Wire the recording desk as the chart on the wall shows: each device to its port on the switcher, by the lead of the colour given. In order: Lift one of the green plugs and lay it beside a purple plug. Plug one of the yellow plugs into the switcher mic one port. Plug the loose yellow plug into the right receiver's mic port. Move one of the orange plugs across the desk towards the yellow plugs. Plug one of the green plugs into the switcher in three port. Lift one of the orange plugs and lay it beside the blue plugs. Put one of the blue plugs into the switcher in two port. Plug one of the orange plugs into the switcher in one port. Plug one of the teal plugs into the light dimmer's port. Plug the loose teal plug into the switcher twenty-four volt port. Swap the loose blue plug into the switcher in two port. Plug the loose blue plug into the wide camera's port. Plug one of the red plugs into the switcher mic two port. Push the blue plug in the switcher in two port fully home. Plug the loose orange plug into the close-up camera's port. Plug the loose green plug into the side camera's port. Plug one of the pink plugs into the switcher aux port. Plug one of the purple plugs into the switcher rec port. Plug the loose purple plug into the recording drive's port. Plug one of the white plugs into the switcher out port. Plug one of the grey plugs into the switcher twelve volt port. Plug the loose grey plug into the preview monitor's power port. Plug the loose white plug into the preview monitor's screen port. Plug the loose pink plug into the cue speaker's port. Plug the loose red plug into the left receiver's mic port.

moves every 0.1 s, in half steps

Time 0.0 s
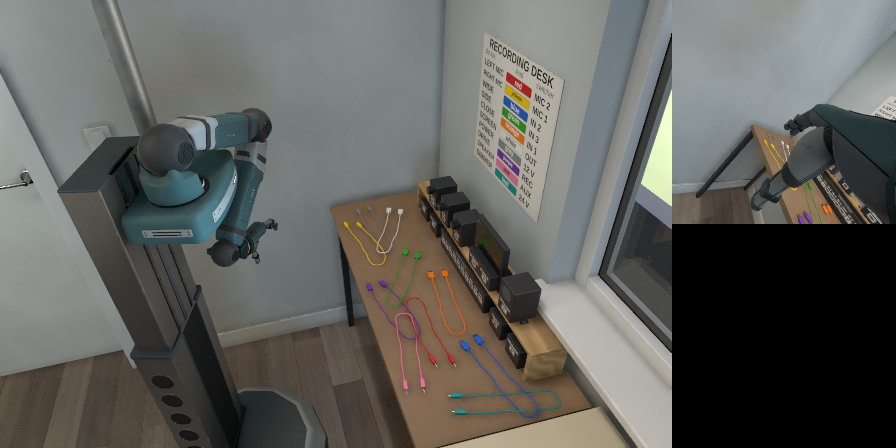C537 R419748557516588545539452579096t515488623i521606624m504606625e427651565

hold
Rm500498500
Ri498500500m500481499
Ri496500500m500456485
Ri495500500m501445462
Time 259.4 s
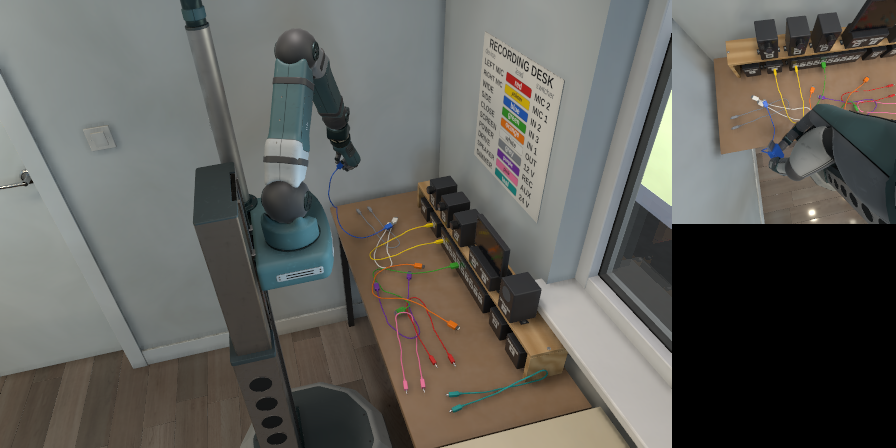C537 R483718618458571557568566467006t515532624i515562625m507545563e467596541

R505530477473522512500
R505530477473524510500
R505532479471524510500t501508498m500500501
R505532479471522510500
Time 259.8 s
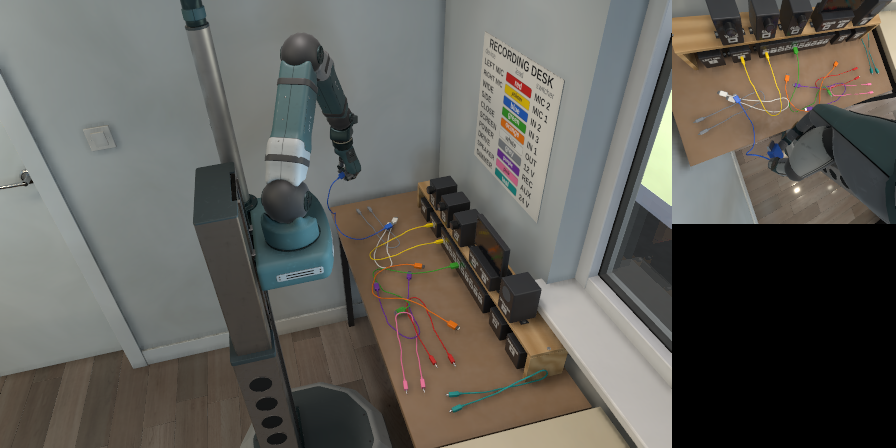C537 R484726612461579548553561441008t515531624i516562625m507546562e470600546

R505532479472522508500
R505530479472524506500
R503532478470524506500
R503532478470522506500
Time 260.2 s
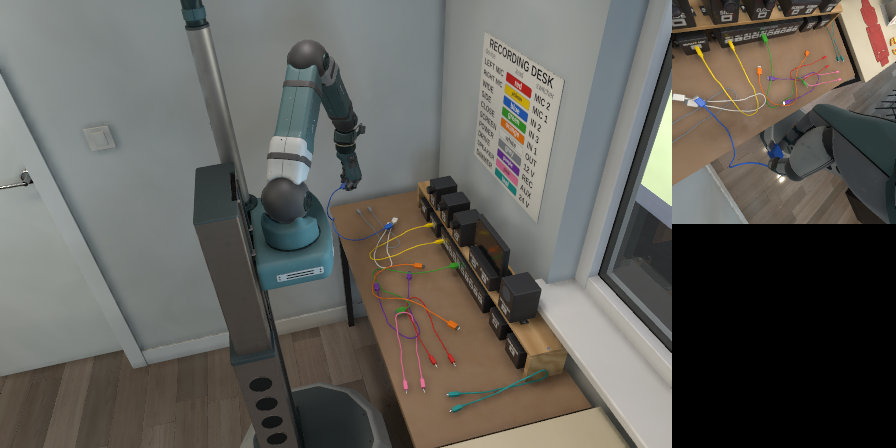C537 R485733607465586537538549421008t515531624i516562625m507546563e472607553

R505532479470522504500
R505532479471522502500
R505536477469522501500
R508540475469522501500
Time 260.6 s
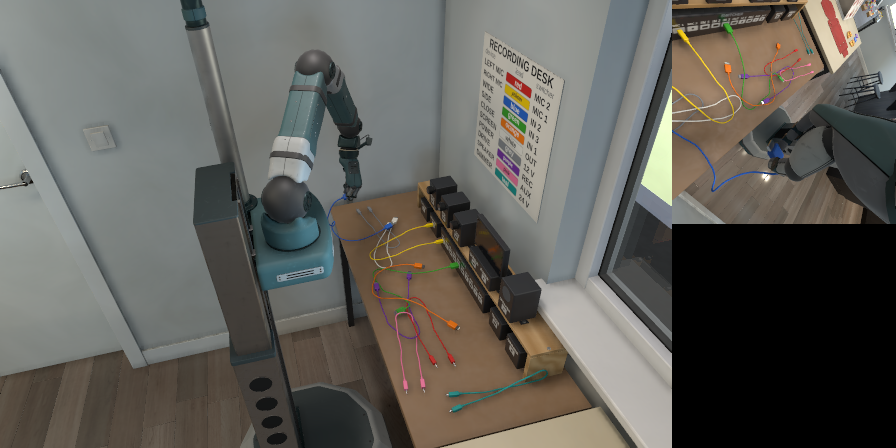C537 R486740602468592522523531408008t515531624i516562625m507546563e475615560

R513546470471522500500
R520554464476524499500
R528562457480524500500
R535566455486520499500
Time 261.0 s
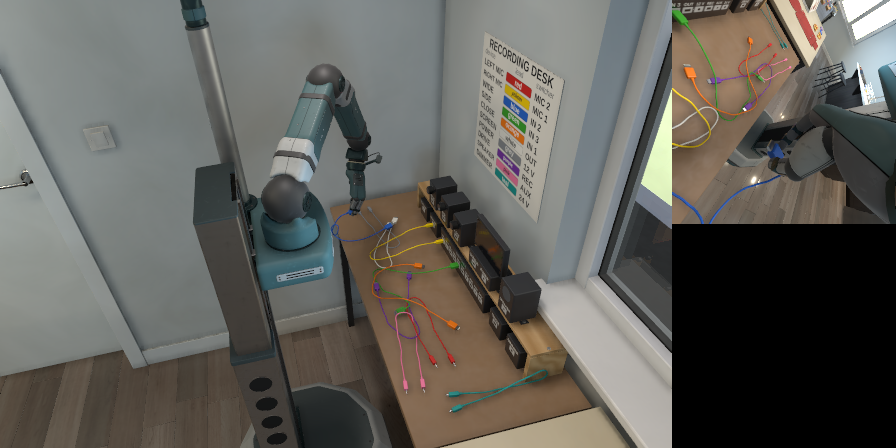C537 R491751594471595510506512401008t515531624i516562625m507546563e481627566

R537568453494518501500t500508498
R539566453498516500500t500510498i501491498
R539566453500516498500t500512497i501489497
R539566453502516498500t502513497i502487496
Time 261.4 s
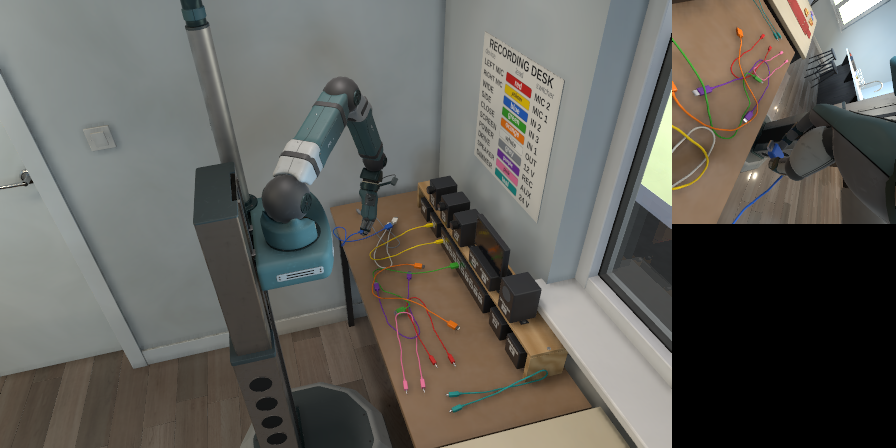C537 R499766584472595511494509401007t515532624i516562625m507546563e491636566

R537566453500516498500t502514496i502485495
R537564453500516500500t502516495i503484494
R537566453500518500500t502517494i503483493
R539566455500518498500
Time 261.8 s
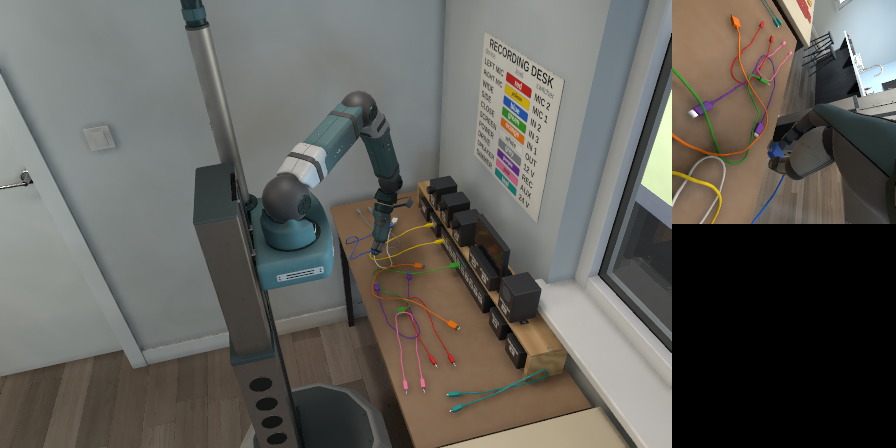C537 R508780574473595514481510402006t515532624i516562625m507546563e502647563

R537566455500518498500
R537564455500518498500
R537562455500518498500
R536550459500518500500
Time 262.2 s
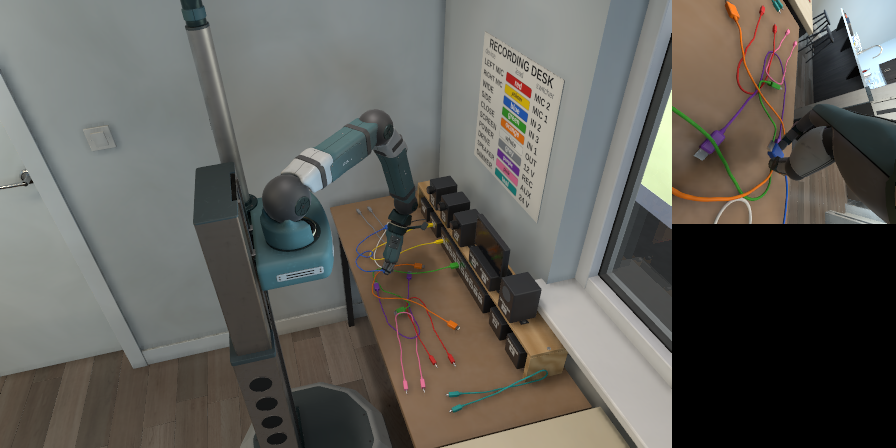C537 R516794564475595518468510406006t515532624i516562625m507546563e511658558

R533540462500516500500
R530530466500514498500
R525524469500514498500
R520516476500510498500t502514496i502486496
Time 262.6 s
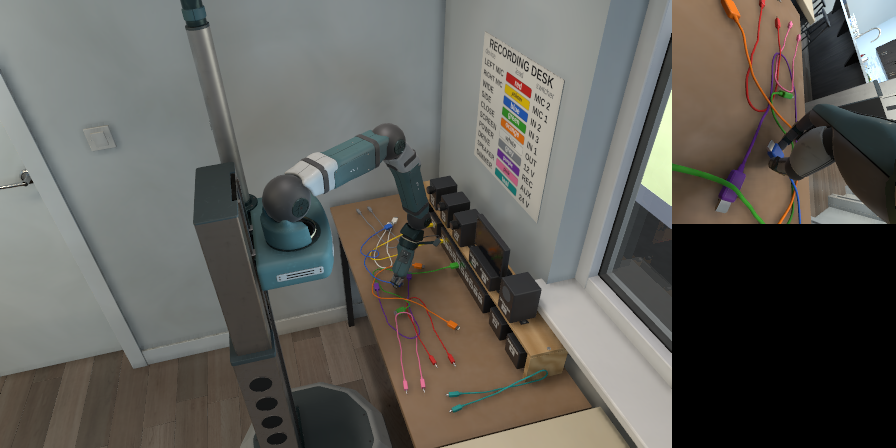C537 R523801557478595521458510410006t515532624i516562625m507546563e518665551

R514512485500506500500t502512496i501488496
R506506493498504500500t501507498i500493498m500500499
hold
hold
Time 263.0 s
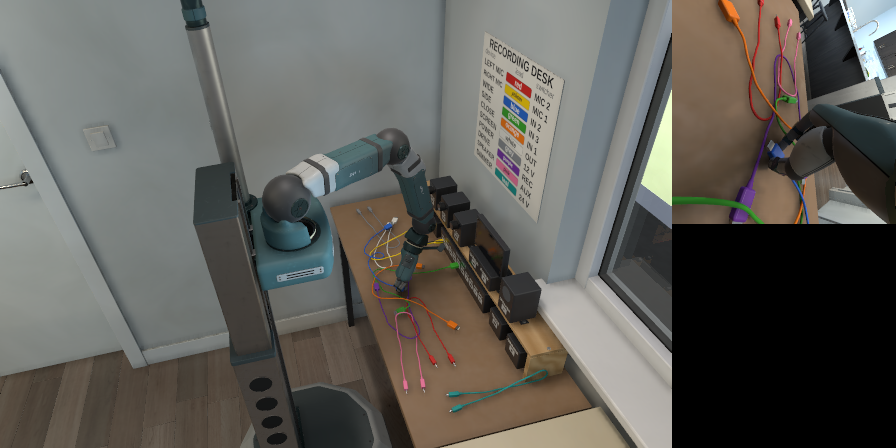C537 R525802554478595521455509411007t515532624i515562625m507546562e520667549

hold
hold
Rt500504499i500496499
Rt500499500i500499500
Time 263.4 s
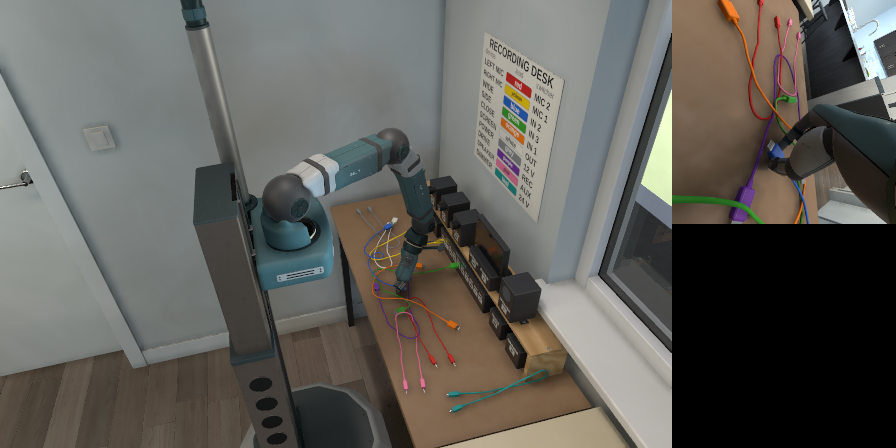C537 R525802555479595521455509411008t515531624i515562625m507546562e520667549

Rt500498500i500502500
Rt500496500i500504500
hold
Rt500497500m500500501
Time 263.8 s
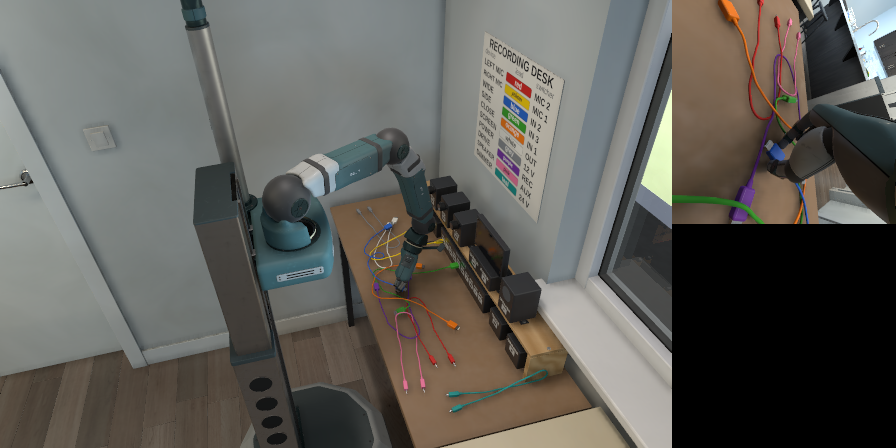C537 R525802555479595521455509411014t515527624i515566625m507546562e520667549

Ri500501500m500499505
Ri500501500m500499506
R500490500t500498500i500502500m499498508
R500476502t500498500i500502500m499498505
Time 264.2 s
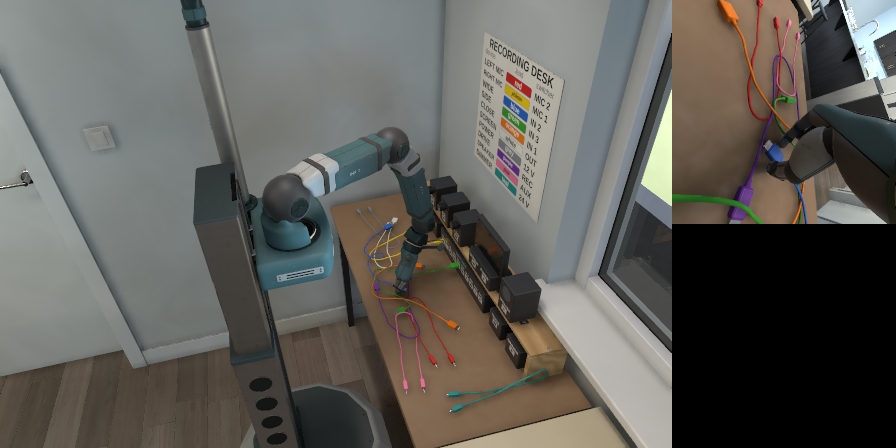C537 R525801555479595521455510411015t515526624i515568625m506543570e520666549

R498462510500496500500m500500502
R496456520500494500500m500500502
R496464520500494500500m500500502
R498484510m500500502
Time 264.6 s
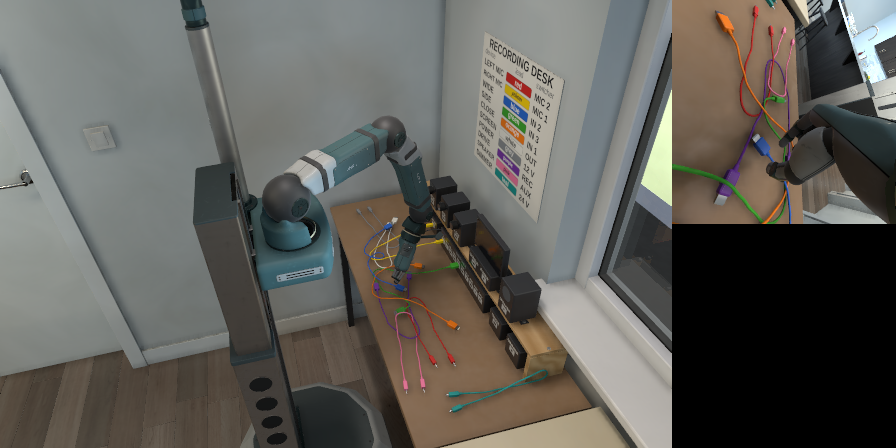C537 R524793558478595521458510410016t515525624i515569625m506543572e518659551

R502496502m500500502
hold
hold
Rm500501501
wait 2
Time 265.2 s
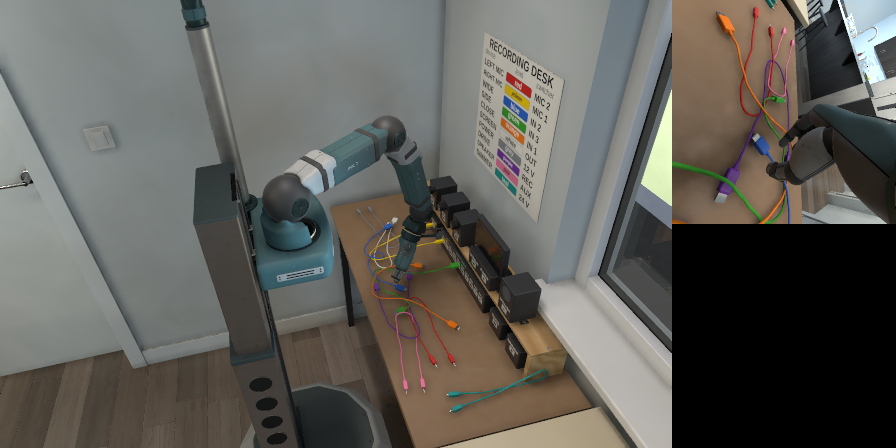C537 R524793558478595521458510410017t515525624i515569625m506544574e518658551

R500500498508492500500
R498498498516482502500
R499496496522476501500
R501496496525472499500
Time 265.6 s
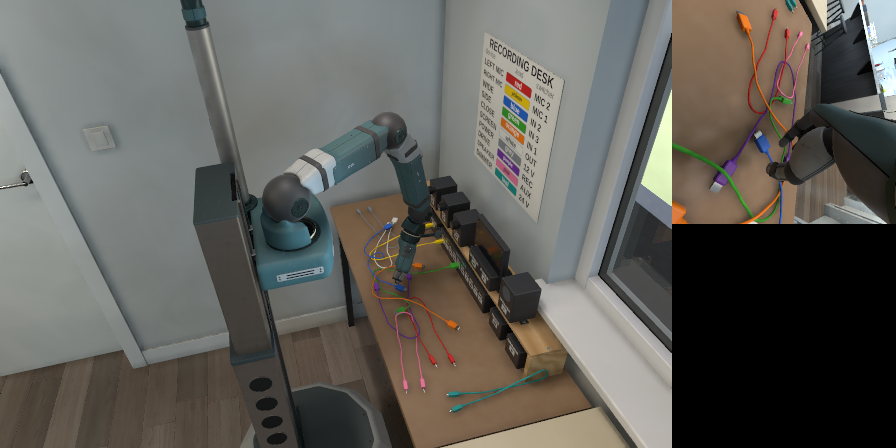C537 R524793558474592529470521407017t515525624i515569625m506544574e518655550

R500496498525470499500
R500496498523470499500
R500498498521470499500
R500496498521470497500
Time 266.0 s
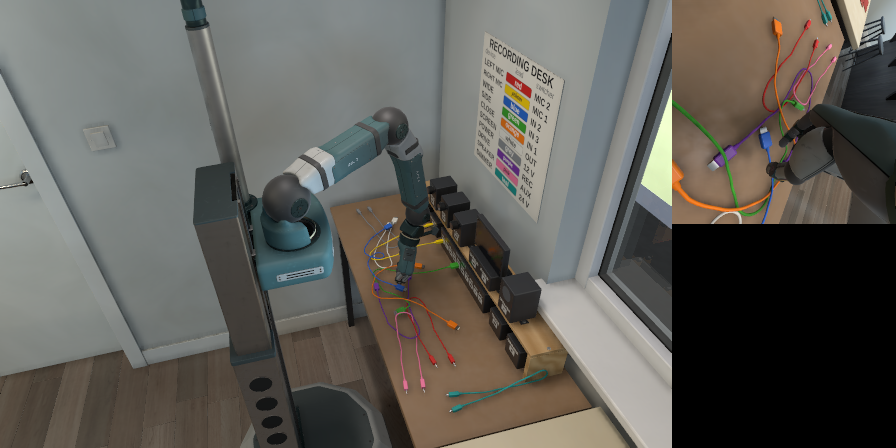C537 R524792558467587538491537407017t515525624i515569625m506544574e519651548

R500496498521470497500
R500496498519470496500
R500496498520468494500
R500498498520468494500
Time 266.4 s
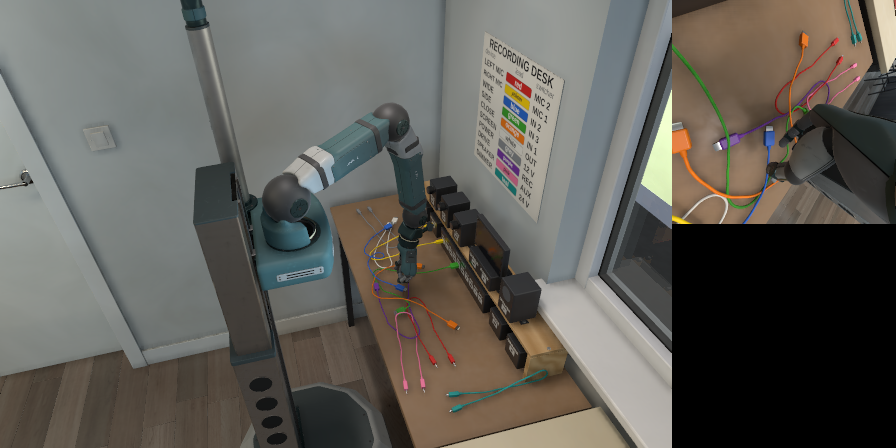C537 R524791558461582542514550415017t515525624i515569625m506544574e520647546

R500498498518468494500
R500496500516468493500
R500496500516468493500
R500496500514466491500
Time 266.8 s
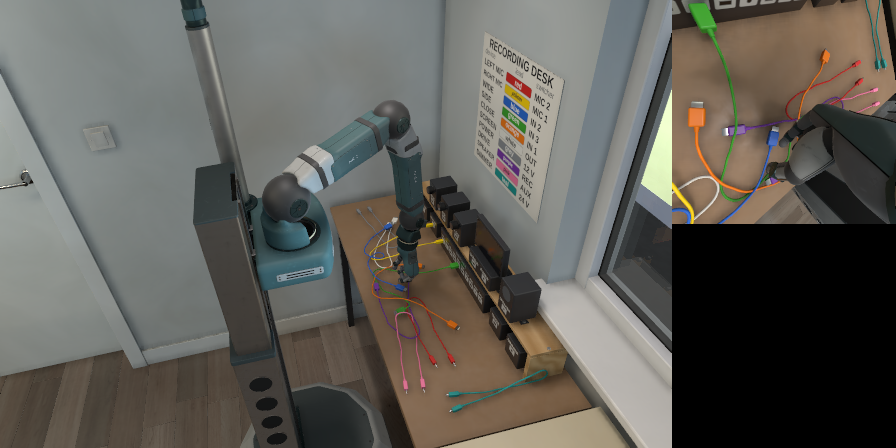C537 R524790558455579541535558427017t515525624i515569625m506544574e520645545

R500496500514466491500
R500496500512466490500
R500498500512468490500
R500498500510468490500
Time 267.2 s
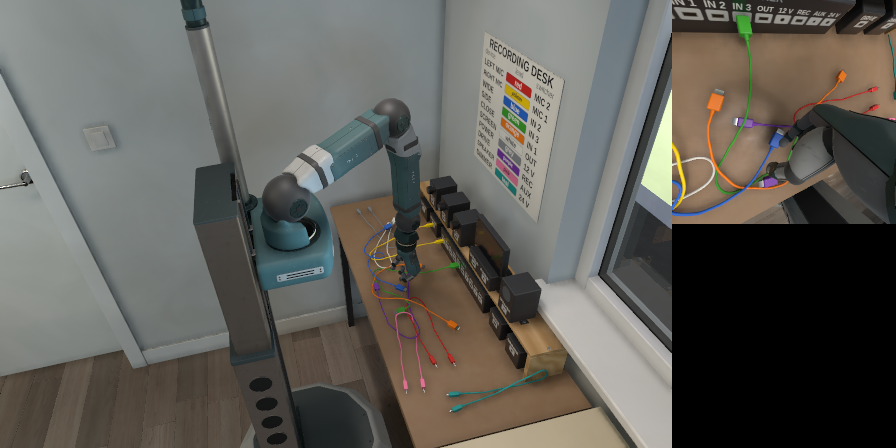C537 R524790557450579537556561444017t515525624i515569625m506544574e520644544

R500498500510466490500
R500498500511466488500
R500498500509466488500
R500498502507466487500
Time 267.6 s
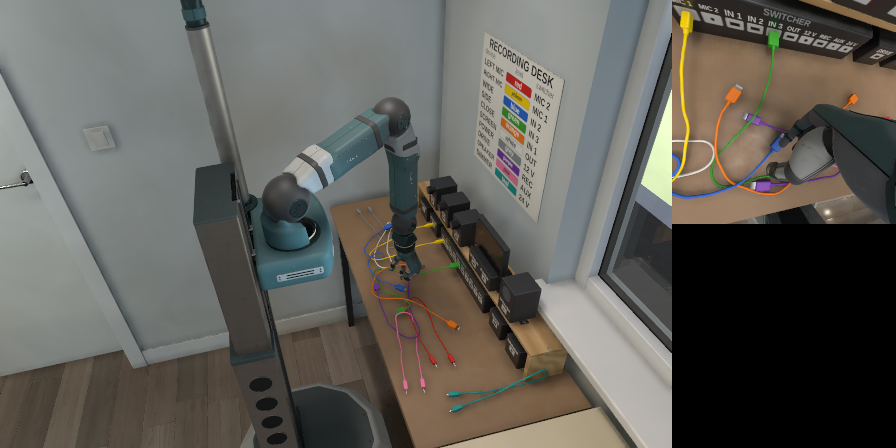C537 R524789557449581529573559465017t515525624i515569625m506544574e520643543

R498500502507466487500
R498502502507466487500
R498502502505468487500
R498500502505468487500
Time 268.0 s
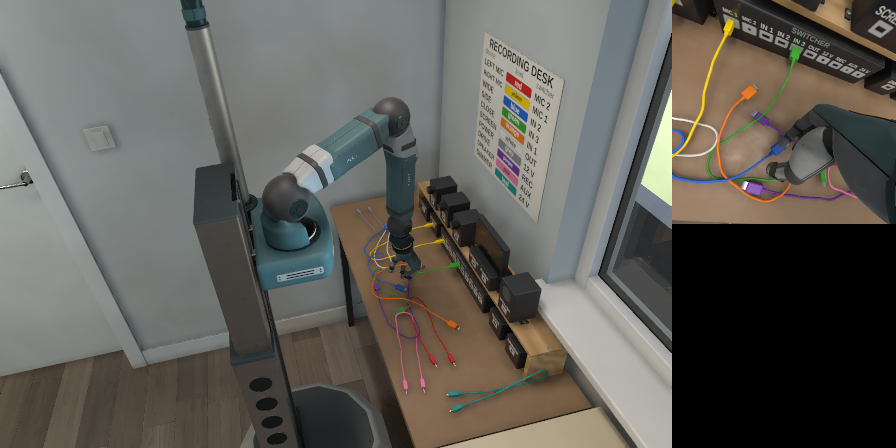C537 R523790557450584520584553487017t515525624i515569625m506544574e520643544

R498500502505466485500
R498502502504466484500
R498504502504466484500
R498502502504466484500
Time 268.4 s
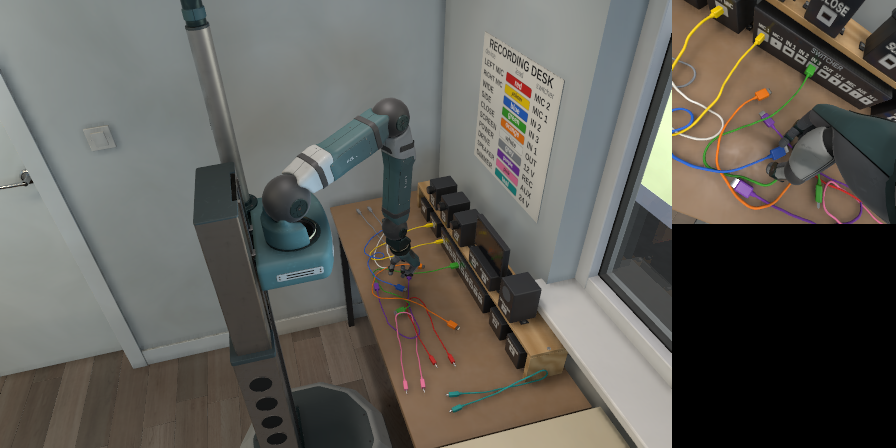C537 R523790557456589511590543510017t515525624i515569625m506544574e520643544

R496502501502466484500
R496502501502468484500
R497504503502468484500
R495504503500468482500
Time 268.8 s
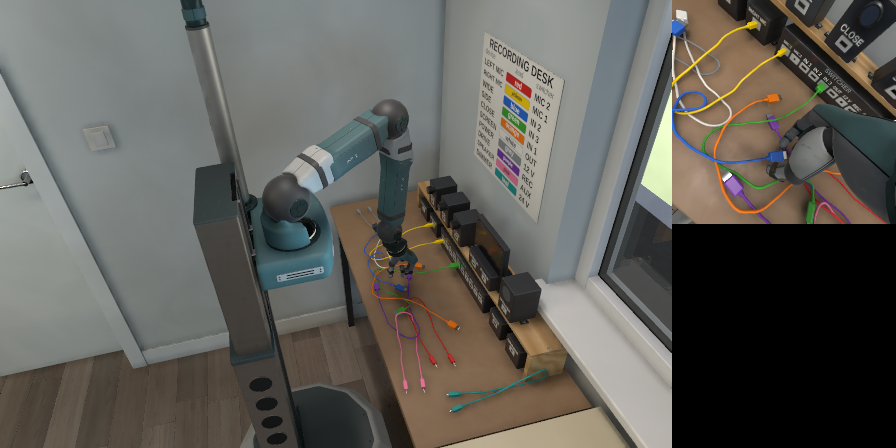C537 R523791557466594502589532532017t515525624i515569625m506544574e519645546

R496504501500468482500
R496502501500468482500
R496502501498468481500
R496504501498468481500
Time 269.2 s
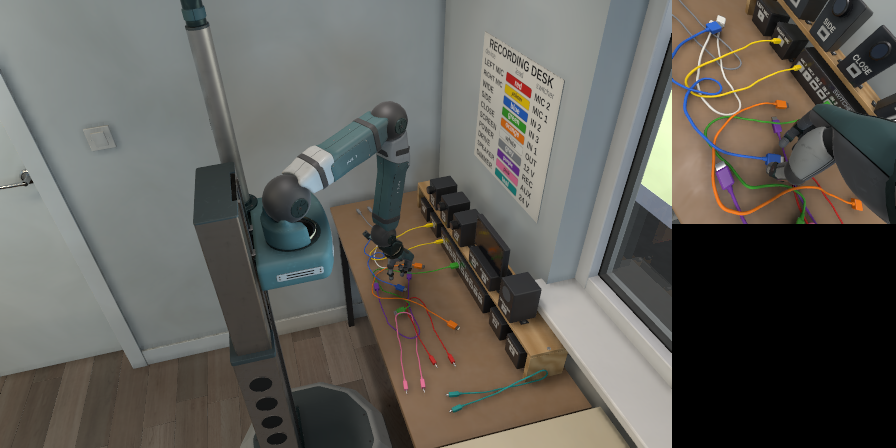C537 R523792557480598494582520553017t515525624i515569625m506544574e519647547

R494504501498468481500
R494504501498468481500
R494504501497470479500
R496504501497470479500
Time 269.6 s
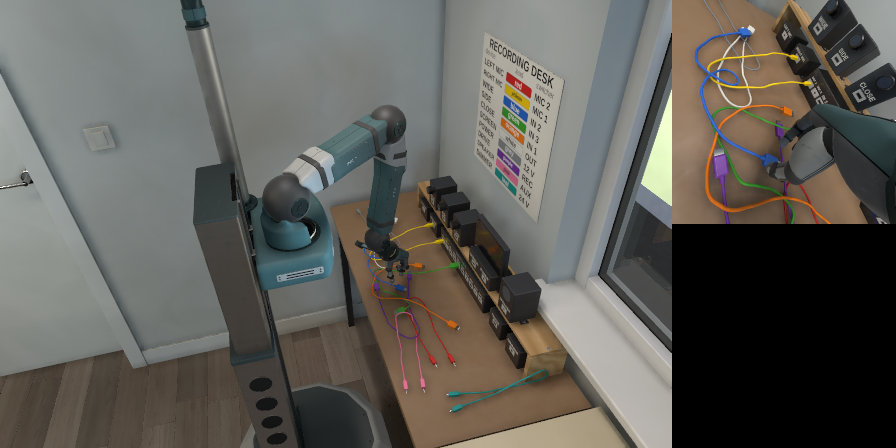C537 R522793557497599489570510570017t515525624i515569625m506544574e518650549

R494504501497470479500
R494504501497470479500
R494504501495470478500
R494506499495472478500
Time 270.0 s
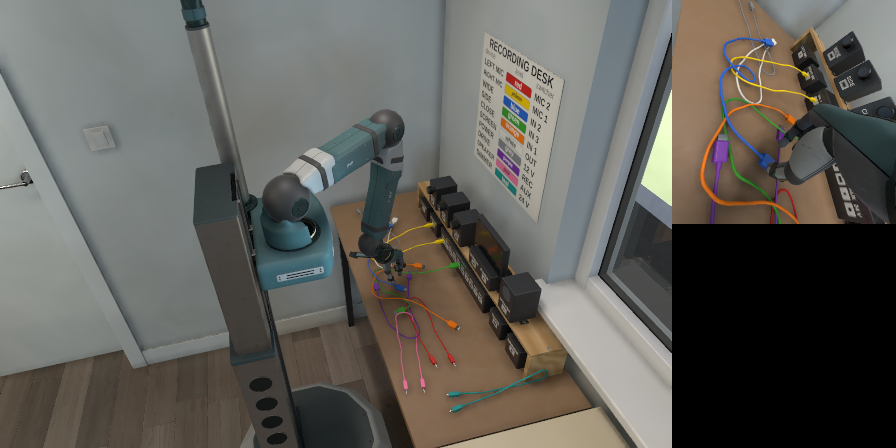C537 R522794557515598487554503584017t515525624i515569625m506544574e517654551

R496504499496478481500
R498502500497484485500
hold
R500500502500498498500
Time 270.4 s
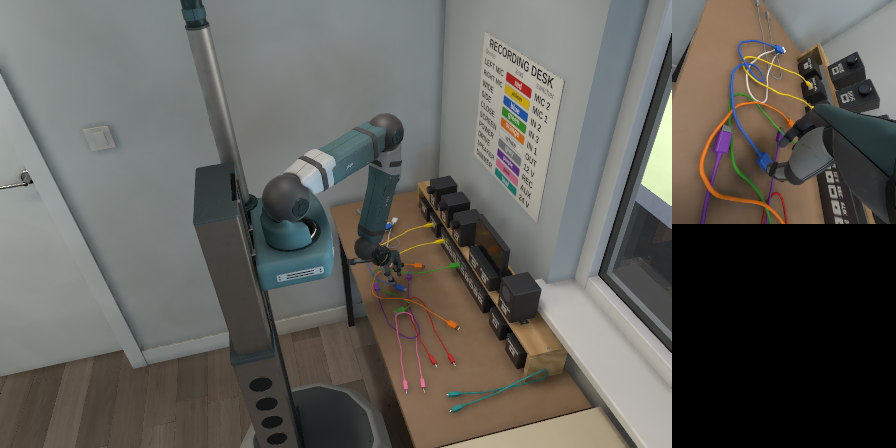C537 R522794557525596487546500589017t515525624i515569625m506544574e517657552

hold
R500500500
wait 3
R507516495503510505500t500502500i500499500
R514532491504518509500t501505499i501496499m500500497
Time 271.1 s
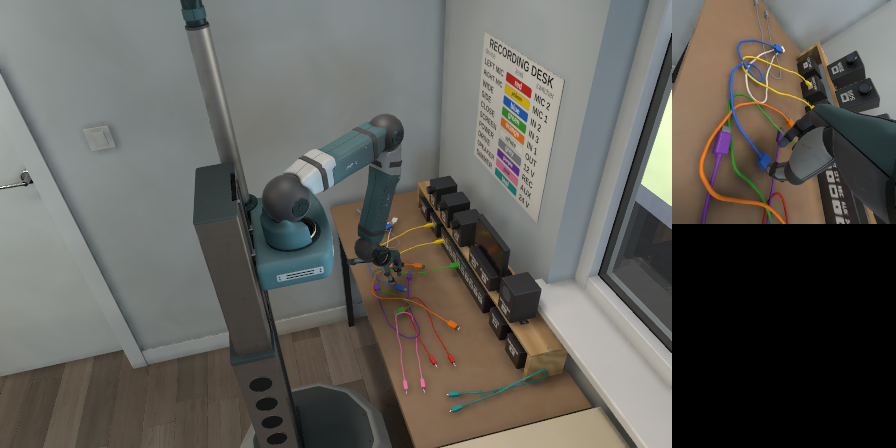C537 R522795557523597488548500588017t515525624i515569625m506544574e517658552

R514536491504518509500t500502500i500499500m499500500
R512530494503512505500t500504499i500496499m500500498
R505524495502506502500m500500497
R500518498t501500500i499500500m500500501
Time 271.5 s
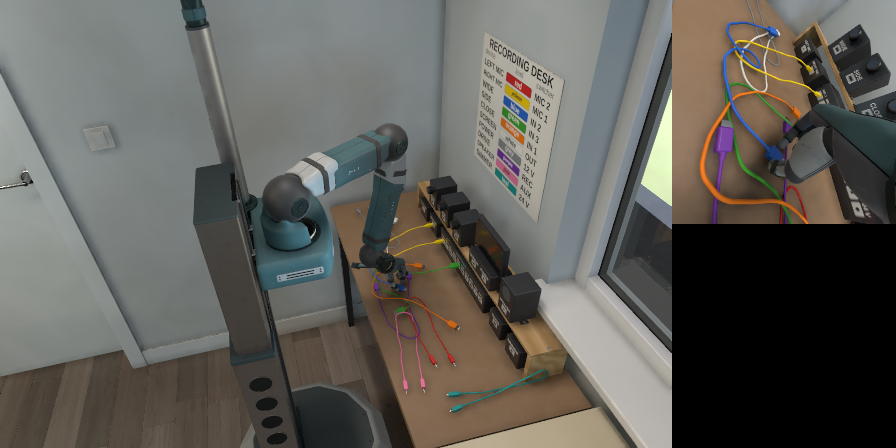C537 R524802555517598488556500583010t515529623i516565624m506544571e519664550

R500510500t500502500i500499500m500499500
Rt500497501i500502501m500500502
Rt500496501i500502501m500500502
Rt500502501i500498501
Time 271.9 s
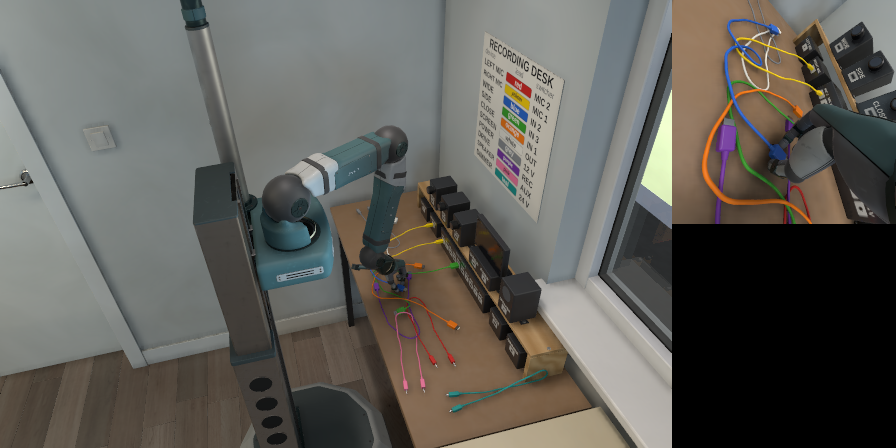C537 R524803555517598488556500583011t515529624i516565625m506543573e519665550

hold
Rt500504500i500497500
Rt500506500i500495500
Rt500506500i500494500
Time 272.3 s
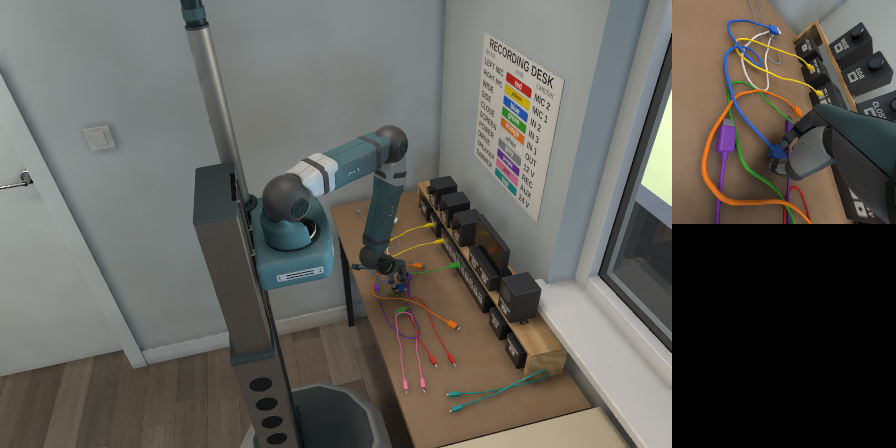C537 R524803555517598488556500583008t515531625i515564626m506543574e519665550

Rt501502499i500498499
R500504498t501506498i501495498m500500498
Rm500500497
Rt501507498i501494498m500500497
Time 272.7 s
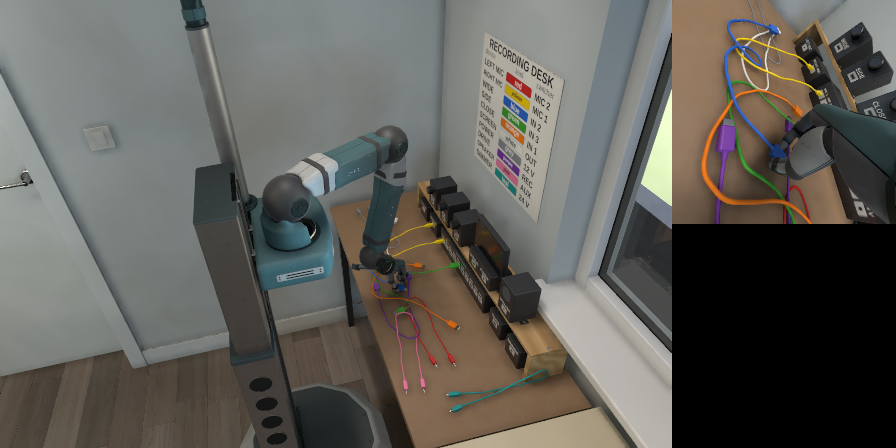C537 R524803555517598488556500583007t515531625i515563625m506543573e519665550

Rm500500497
hold
Rm500500497
hold
R500502500500498498500m500500497
R498504500495490493500
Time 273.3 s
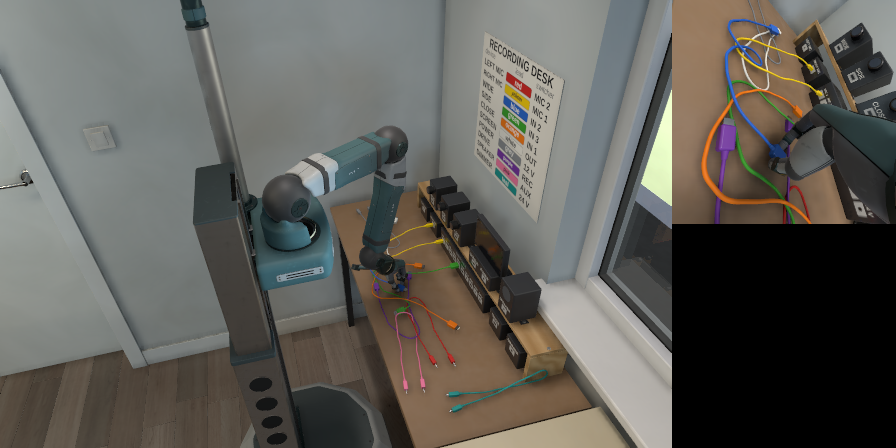C537 R525803555518598488555500583006t515532624i516563625m506544567e519665550

R498504502492480488500
R497504503489474483500
R497506503490472479500
R497506503492472480500
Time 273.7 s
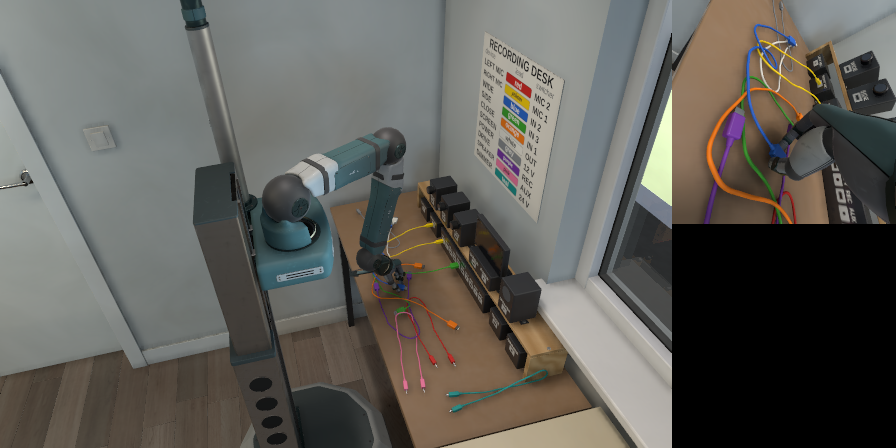C537 R524803556533593486539500592006t515532624i516563625m506544567e518667551

R497506505493474478500
R499506506493474478500
R497506505493476476500
R495506505495476476500
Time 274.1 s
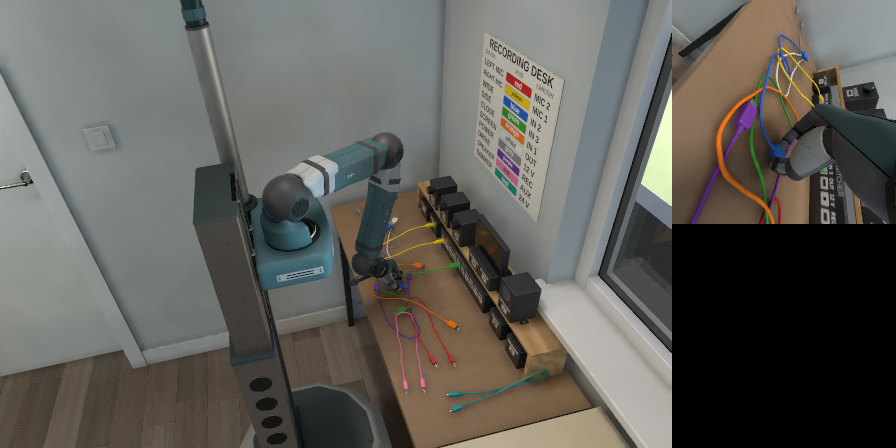C537 R525803557550586489522500597006t515532624i515563625m507544567e517672553

R495506503496476474500
R495506503496478472500
R495508503496478470500
R495506503498480471500
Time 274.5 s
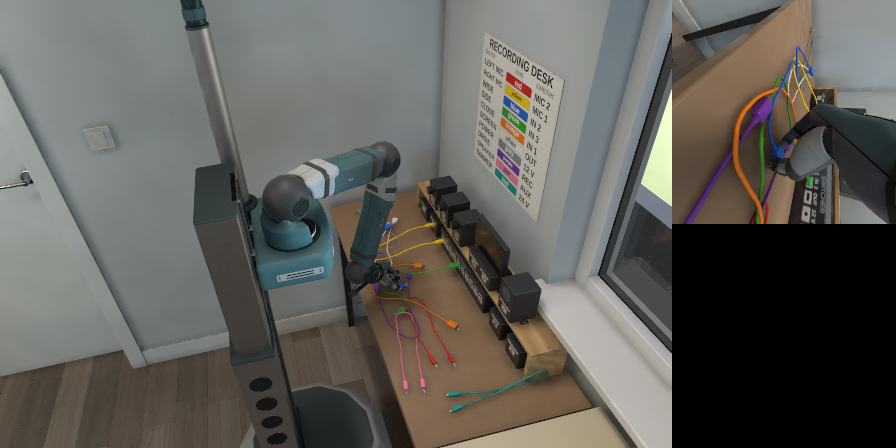C537 R524803557567574496507500600006t514532624i515563625m507544567e514679554

R496506501498482473500
R498504502498490481500
R498502500499496494500
hold
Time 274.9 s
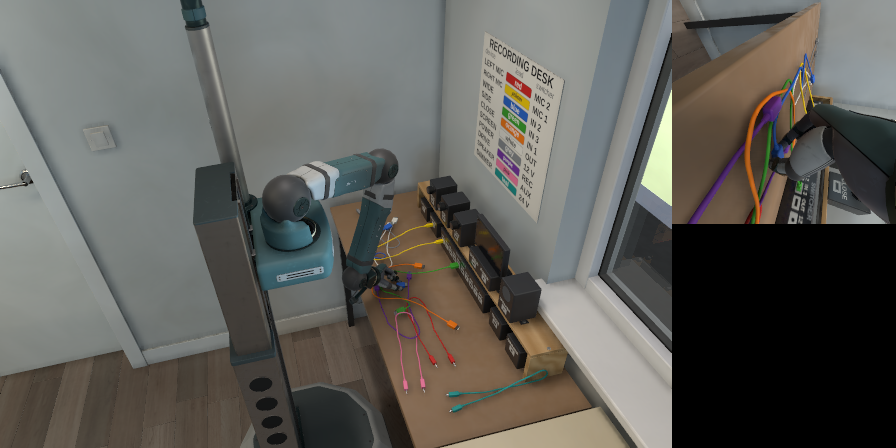C537 R524804558574567500500500600006t515532624i516563625m507544567e513684554

Ri501495499
R500502500i501494499m500500501
Rt501512497i501488497
Rt502518494i503482494m500501499
Rt502519494i503481494m500501498
R500502500m500500497
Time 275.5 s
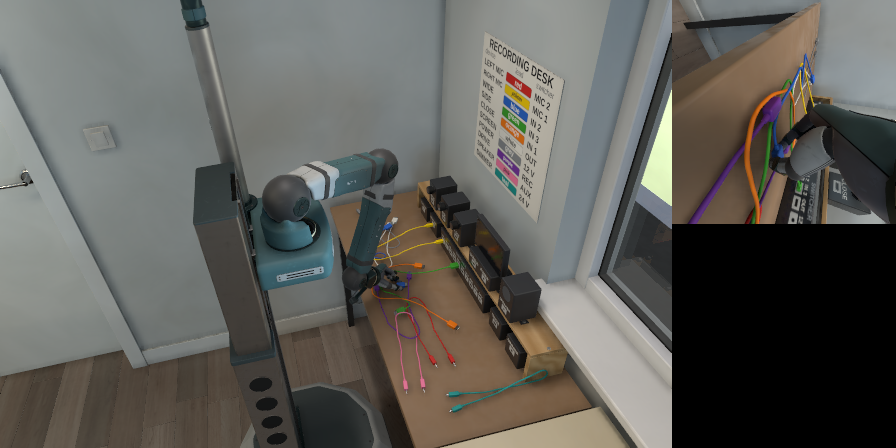C537 R524804558574567500500500600006t515533624i515562625m507544565e513684554

Rm500501497
hold
hold
R500476500
R500448500
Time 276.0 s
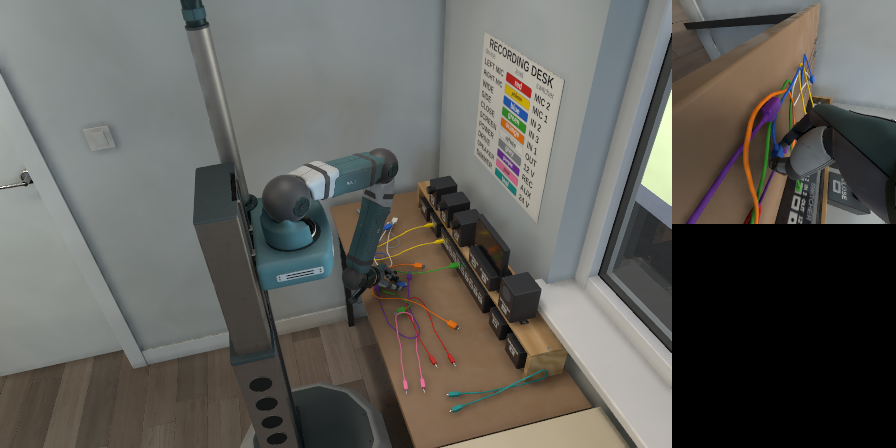C537 R524802558574567500500500600006t515533624i515562625m507545563e513683555

R500424500t502516495i503485495
R500418500t502518494i503483494
R502432500t502519494i503482493
R502452498
